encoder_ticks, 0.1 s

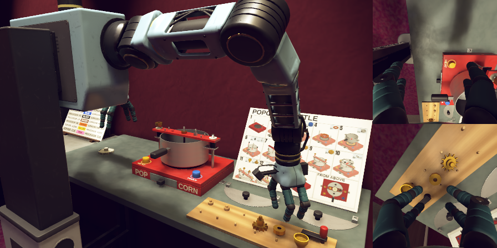R joints 56 102 -101 106 79 -43 -36, 272 -534 904, 6 -6 -100, 71 70 0, 42, tips 19 -29 131, 19 29 131, -19 28 131, -19 -29 131. L joints 82 48 -95 141 -103 87 93, 285 117 1053, 0 0 -100, 100 0 0, 112, tips 19 66 131, 19 -66 131, -19 -66 131, -19 66 131. Torso joints 839. Base. Camera -400 -687 1301, 79 56 -25, 57 -82 -1
2684,3212,900,3248,2946,1563,1638,42,19,-29,131,19,29,131,-19,28,131,-19,-29,131,2977,2597,964,3649,880,3040,3105,112,19,66,131,19,-66,131,-19,-66,131,-19,66,131,839,0,0,2048

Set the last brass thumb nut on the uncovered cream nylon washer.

2679,3196,891,3233,2943,1578,1642,42,19,-30,131,19,29,131,-19,29,131,-19,-29,131,2977,2597,964,3649,880,3040,3105,112,19,65,132,19,-66,131,-19,-66,131,-19,66,131,839,0,0,2048
